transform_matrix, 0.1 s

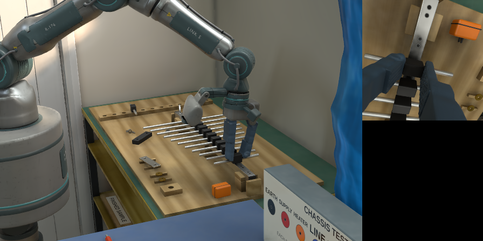R 602 -328 84, -11 -2 -99, -99 -12 11, 26. Base. Camera 177 -1748 707, 19 92 -33, 97 -22 -5
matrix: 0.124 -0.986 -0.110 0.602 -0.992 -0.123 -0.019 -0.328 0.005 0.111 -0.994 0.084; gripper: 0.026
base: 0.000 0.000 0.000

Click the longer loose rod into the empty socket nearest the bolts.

matrix: 0.124 -0.986 -0.113 0.600 -0.992 -0.123 -0.015 -0.327 0.001 0.114 -0.993 0.069; gripper: 0.017
